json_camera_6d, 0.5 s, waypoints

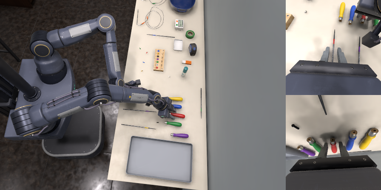R 178 113 1198, 58 45 68, 21 -89 41, 36. L 5 5 1240, 65 28 71, 5 91 -40, 26. Base. Camera 1150, 3 -41 -91
{"right": {"position": [0.178, 0.113, 1.198], "rotation": [-0.785, 0.094, 0.612, 0.212, -0.888, 0.409], "gripper": 0.036}, "left": {"position": [0.005, 0.005, 1.240], "rotation": [0.756, -0.301, -0.582, 0.052, 0.913, -0.405], "gripper": 0.026}, "base": [0.000, 0.000, 0.000]}

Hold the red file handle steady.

{"right": {"position": [0.179, 0.112, 1.196], "rotation": [-0.786, 0.094, 0.612, 0.213, -0.887, 0.409], "gripper": 0.036}, "left": {"position": [0.005, 0.005, 1.241], "rotation": [0.759, -0.300, -0.577, 0.051, 0.912, -0.406], "gripper": 0.026}, "base": [0.000, 0.000, 0.000]}
